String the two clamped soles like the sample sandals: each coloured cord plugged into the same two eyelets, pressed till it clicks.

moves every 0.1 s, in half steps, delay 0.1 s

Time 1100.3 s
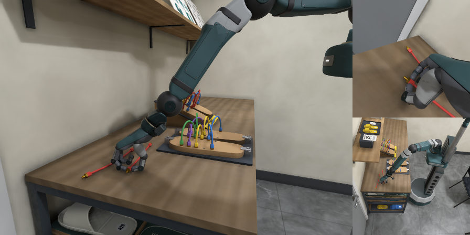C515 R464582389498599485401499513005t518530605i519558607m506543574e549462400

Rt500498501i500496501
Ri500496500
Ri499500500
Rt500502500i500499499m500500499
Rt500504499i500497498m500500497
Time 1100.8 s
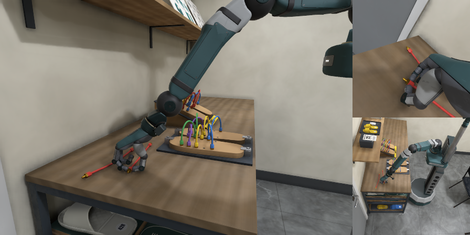C515 R464582389498599485401500513005t518529606i519555607m506543574e549462400

Rt500505499i501496498
Rm500500497
Rt500504499i501494498m500500497
Rm500500497
Rm500500497
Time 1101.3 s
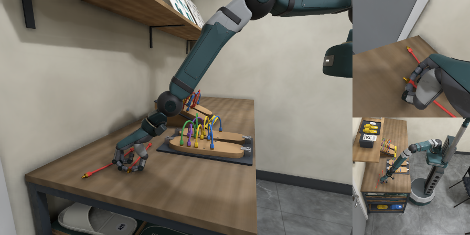C515 R464582389498599485401500513002t518533606i519555608m506544570e549462400

Rm500500497
R500494500
R500476500m500500497
R503450503
R509420507
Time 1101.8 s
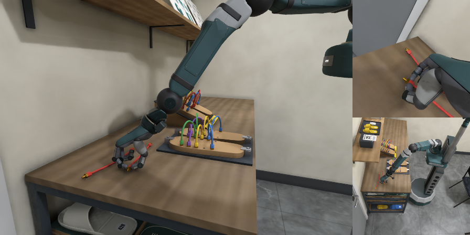C515 R464577389498599485401500513001t518533607i519556609m506544565e550457400

R513404512500502500500i502493496m500501498
R514400514
R514400520502502499500
R517402530
R522404541504502500500
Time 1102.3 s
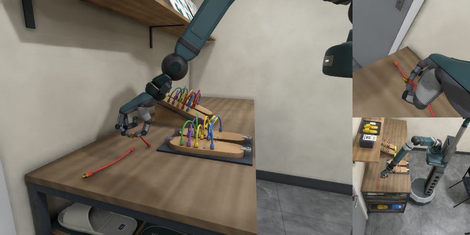C515 R467554393497599486401499515002t518533607i520555609m506545563e554437402

R525408550505502502500
R527410556507502502500
R528412558506502500500
R531410555506502500500
R538410550506502498500
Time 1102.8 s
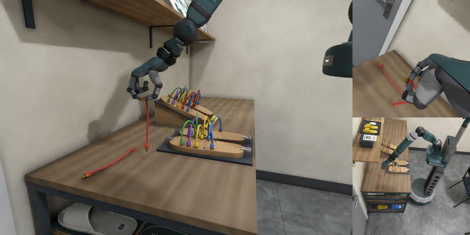C515 R475527408495599491401496516002t518533607i520555609m506545563e567412409

R546408543505502496500
R556408535504502492500
R565414531502504489500
R574422532501504487500
R583438535501506487500
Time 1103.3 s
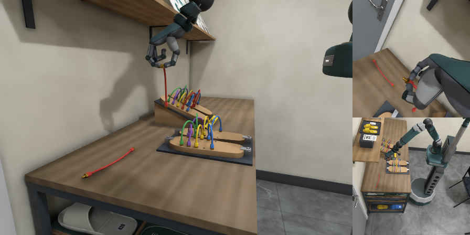C515 R489506417500600494402501519002t518533607i520555609m506545563e582397411

R595458537501506485500
R600476540500506483500
R603490541500508483500
R603498543500510483500
R604502545498510484500
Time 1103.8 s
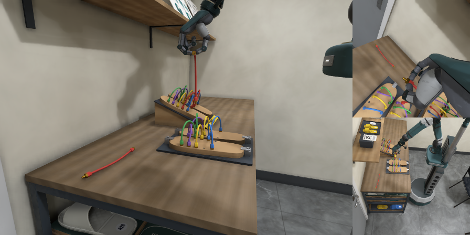C515 R515498426512599494404513525002t518533607i520555609m506545563e602386412

R606504544498512484500
R606506544498514484500
R602514545498514484500
R598530545496514484500
R585546539497514486500
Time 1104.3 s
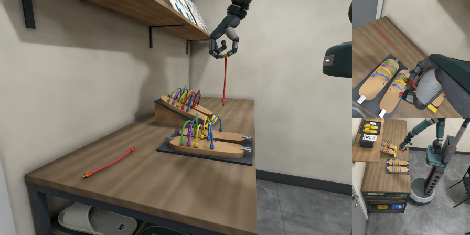C515 R546501437525596489411527537002t518533607i520555609m506545563e618381412

R570558534496514489500
R557560528497512491500t501503497
R546552521497510492500
R531550510499508496500t501502498i500495497
R516554492497508499500t500501498
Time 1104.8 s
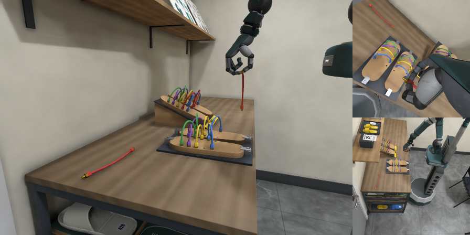C515 R560515442530594483418535545001t518533606i520555609m506545563e613383417

R498556473496506501500t500499499i499497498m500500501
R483554459495504504500m500500502
R473554450496504508500m500500503
R468554442496504512500t500501499i501497498
R466554436495504517500t500502499i501496498m500500501
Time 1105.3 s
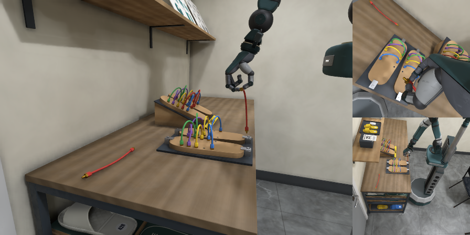C515 R555530431525594479418533547003t518532606i519555608m506544565e597389420

R462554431495504521500t500503499m500500499
R461558429494504524500t500503498i501495497m500500498
R464562430495502525500t500503498
R466566436493502526500i501494497m500501498
R470570443492502524500
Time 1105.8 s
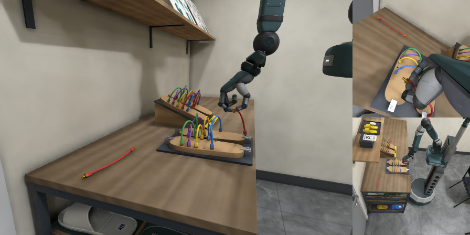C515 R545546414505596474414518549002t519533606i519555608m506545564e576403416

R475574450492502524500
R478578457492502524500
R480580463493500522500
R480580465493500522500
R485574471494500517500
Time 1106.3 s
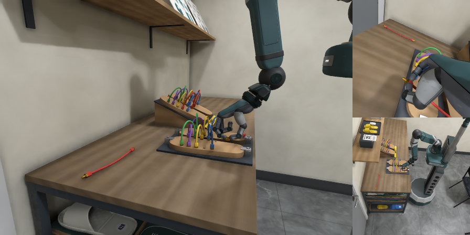C515 R539565404488594468413505549002t519533606i519555608m506545563e559425411

R490562478494500513500
R493542488i500495497
R498520494t499501498
Rt499499499i500497499m500499501
Rm500499502
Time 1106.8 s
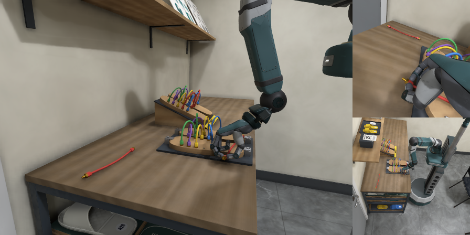C515 R536576400481592465413500549002t519533606i519555608m506545563e552444407

Rm500499503
hold
Ri500499499m500500501
Ri500501500m500500498
Rt500498500i500502500
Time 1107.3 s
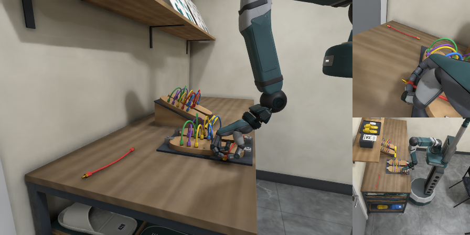C515 R536576400481592465413500549003t518531606i519555608m506544565e552444407

Rt500495501i500504500
Rt499492500i498512499m500500502
Rt499496500m500500506
Rt499500500i499507500
Rm500500506
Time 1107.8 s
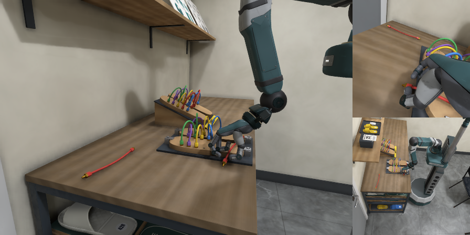C515 R536576400481592465413500549015t517525606i517566608m506544567e552444407

R501486502t500502500m500500505
R501464502
R500462500m500500503
R500480500
hold
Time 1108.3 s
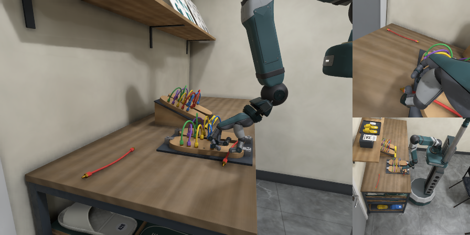C515 R536570400481592465413500549013t517527606i517567608m506544574e554437407

R500500500
hold
Rt500499502i500501502
Rt501494509i500509510m499501511
Rt500480517i501524517m498509532
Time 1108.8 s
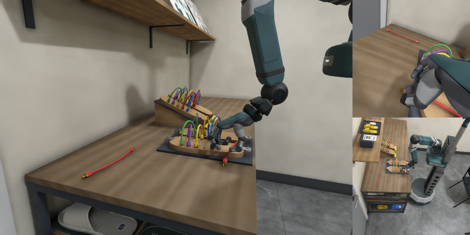C515 R536570400481592465413500549014t517527607i517568609m506544575e554437407

Rt499469515i504533513m499537547
Rt500470508i504526506m501559538
Rt499479501i506512501m502547519
Rt498490499i504506499m502528502
Rt498495499m501512499
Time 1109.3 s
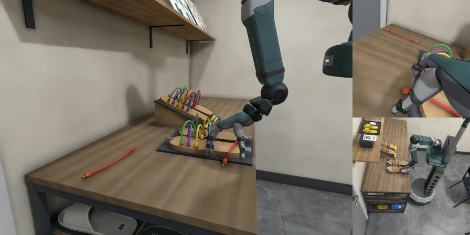C515 R536570400481592465413500549096t516489624i523603625m506599626e554437407

hold
hold
R506490504502500512500t500511501i500488501m500487500
R511482507504500522500m500487500
R514478508503498526500t500514501i500487500m500488500
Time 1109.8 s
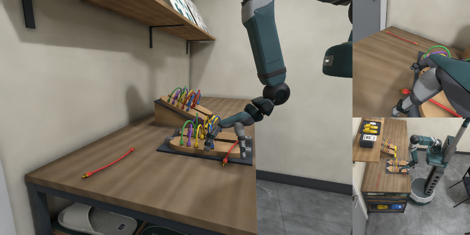C515 R537569400476591466413495548090t515493624i524599626m507599625e553438408

R514478508506498528500t500512500i500489500m500488500
R514480510506498528500t499513500i500488500m500488500
R514480508505500526500t500512500i500488500m500488500
R508488505504500516500t500503500i500499500m500499500
Rt500509500i500497500m500497500
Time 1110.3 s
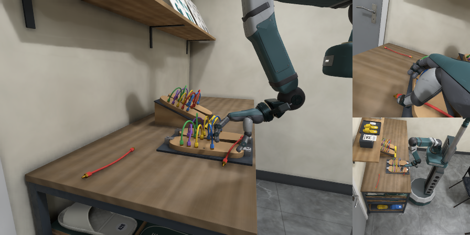C515 R540563403456585470416473547053t515512624i524580625m507581625e551447409

R500500500t500503500i500497500m500497500
Rt500503500m500495500
Rt500504500i500497500
Rt501513498i499494499m500494499
Rt500500499i500499500m499500500
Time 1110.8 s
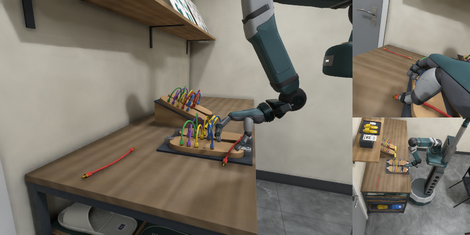C515 R540563403455584471416472547041t515520624i524576625m507576625e551448410

Rt500496500i500501500m500501500
hold
hold
hold
R499524498498500501500t500506500i500494500m500495500
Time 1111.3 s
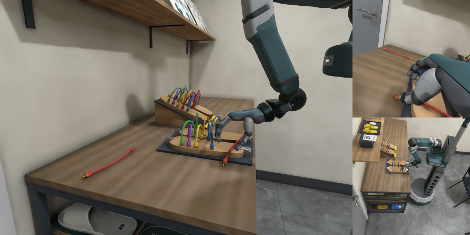C515 R540563403455584471416472547046t515516624i524577625m507577625e551448410

R499546496497500499500t500512500i500488500m500489500
R497552497497500497500t500505500i500495500m500495500
R495544498t500506499i500498499m500498499
R494534496t500503500i500497500m500496500
R494524496500498500500m500496500
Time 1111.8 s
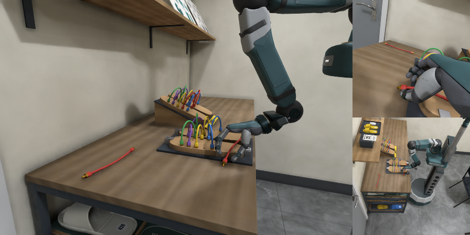C515 R539574402456584469416474547030t515525624i524569625m507570625e549458409

R497514497t500502501
Rt500504499
Rt500511497i499495498m500495498
Rt499500500i500499500m500499500
Ri500501500m500500501
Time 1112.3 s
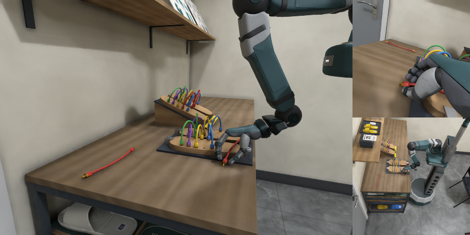C515 R538576401456584469416474547014t516534623i523563624m507564624e549461408

hold
Rt500497501
Rt500497501
hold
Rt500497501
Rt500497500
Rt499496500
R498500501t499504500i500496500m500495500
Rt499504500
Ri500496500m500494500
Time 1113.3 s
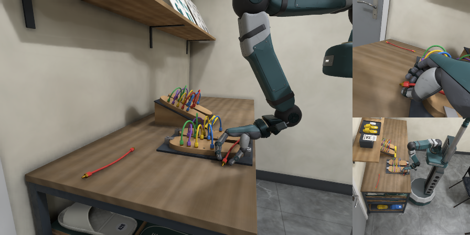C515 R538576401456584469416474547018t515530624i524564625m507563626e549460408

Rt500504500i500496500m500494500
Rt500504500i500496500m500494500
Rt500504500i500496500m500494500
Rt500499500i500496500m500499499
Rt500499500i500495500
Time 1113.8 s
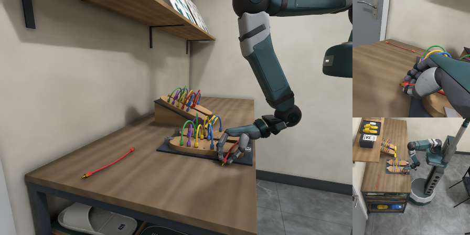C515 R538576401456584469416473547007t515534625i524558625m507556626e549460408

Ri500497500
Rt501508498i500499499m499495499
Rt501514496i499498498m499493498
Rt501510498i499499499m500495499
Rt501509497i499496498m500496498
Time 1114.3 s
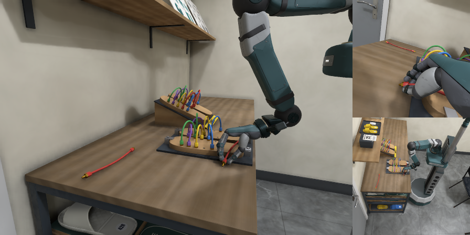C515 R538576401456584469416473547004t515536624i524557625m506554625e549460408

Rt501509497m500495498
Rt501511496i499494498m499494497
hold
hold
Rt500510497m500495498
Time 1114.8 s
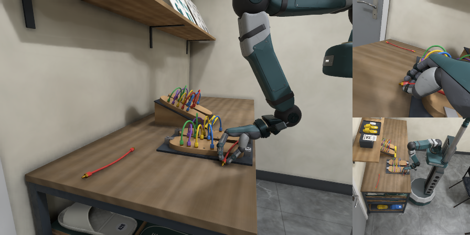C515 R538576401456584469416473547003t516537624i524558625m506554625e549460408

hold
R501494502501500497500
R501470504502500493500
R501440508503500484500
R500414517510498475500
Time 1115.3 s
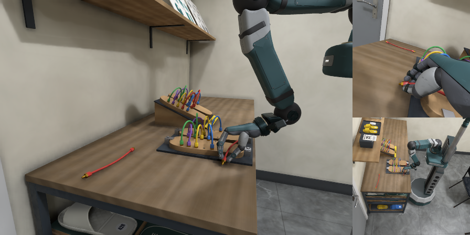C515 R538574402458586469415475546003t516537624i524558625m506554625e550456409

R500400528514496469500t500511496
R502394533515494467500
R504392535515492465500t501512496i499493498m500494497
R506396540513494465500t501514495m499493496
R506404551512496468500i498492497
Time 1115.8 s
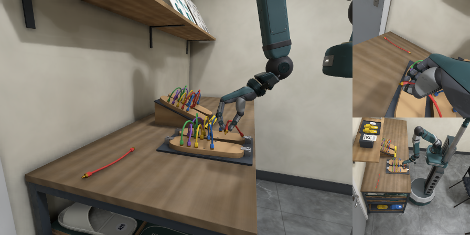C515 R540546410487597479409497540003t516537624i524557625m507554625e574405413

R512430572508504476500t501515495
R518456594507514485500m500493497
R520480606506522493500
R522496611506524500500
R523504613507526502500
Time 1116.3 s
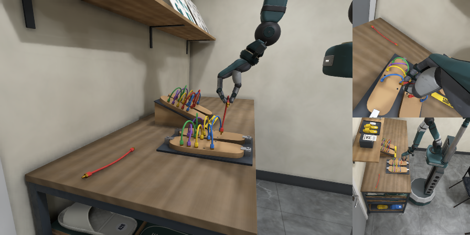C515 R544532431500599485414508550002t516538624i524557625m506553625e591393422

R523512609509522501500
R517534581517506505500
R508558546524488508500
R500568513528478511500
R497566492529474510500t500513496
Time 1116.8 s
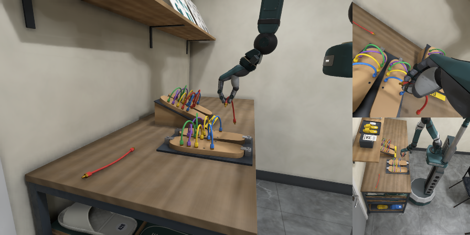C515 R548541451495600499416496554002t517538624i524557625m506553625e582404435

R497554486529470509500t500511496i499494498m500494497
R497542486529470504500t500510497m500495498
R494536485528470500500
R494534485525472497500
R493532488525472497500
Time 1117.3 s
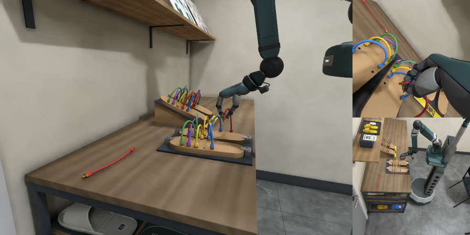C515 R547553448489597520406483529002t517537624i524557625m506553625e571418438

R493532488526472497500
R495532487526472495500
R495532487524474495500
R487530488521476494500
R484528491515480494500
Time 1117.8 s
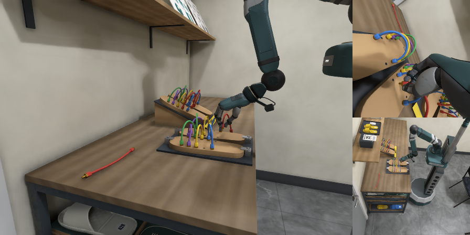C515 R545562446484590541401484498002t517537624i524557625m506553625e562432437

R487524494509488497500
R495520498
R497512499
hold
Rt500512496i498493498m499494497
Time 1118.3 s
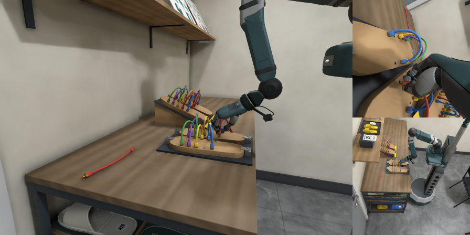C515 R543566445483588545401486490002t517537624i524557625m506553625e560437436

Rt500514495m499493497
Rt500515494i498492497m500492496
hold
hold
hold
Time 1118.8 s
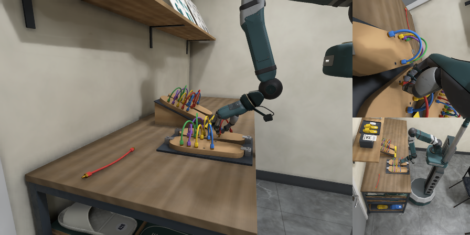C515 R543566445483588545401486490002t517537624i524556625m507553625e560437436

hold
R500496500
R500490500
R496492500t500513496i498494498m499494497
R491498499500498500500t499511497m499495498
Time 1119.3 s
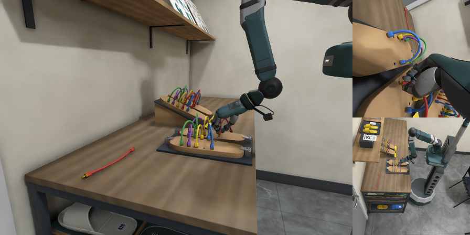C515 R542566445483588545401486490002t517537624i524556625m507553625e560435436

R491506499
R497510499i499494498
R500508500
hold
Rt499512496i498493498m499494497
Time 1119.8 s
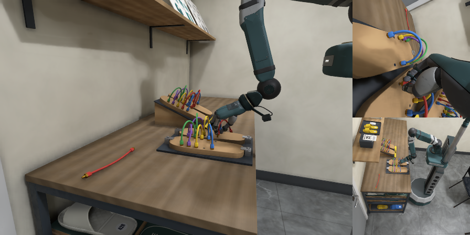C515 R541567444483588545402486489002t517537624i524557625m506553625e560436435

Rt500514495m499493497
Rt500516494i498491497m499492496
R498502501t500511496i499494498m500494497
R496502501
R497502499t500512496i498494498
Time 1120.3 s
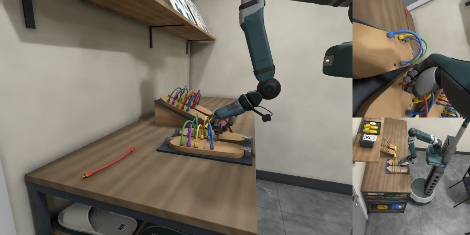C515 R541567444483588545402486489001t517538624i524556626m505552625e560436435

R501502497t500514496i498493498m500494497
R504502499t500515494i498492497m500493496
R504504500t500516494
R504504505i498491497m499492496
R500502506
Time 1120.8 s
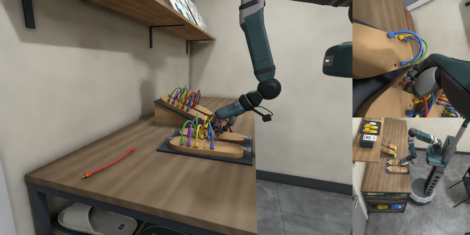C515 R541567444483588545402486489001t517538624i524556626m506552625e559437435

R499502503
R497502499
hold
hold
hold
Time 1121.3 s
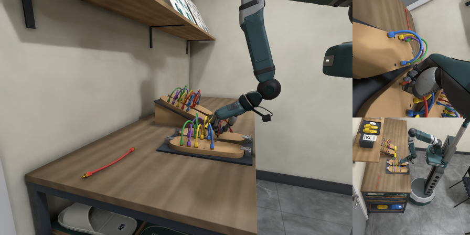C515 R541567444483588545402486489001t517538624i524556626m505552625e559437435

R499506498511488496500t501523490i498488495m500489494
R498512494521480492500t502526488i497486494m500488493
R500518494515484494500t502527488
R500522496
R500522500
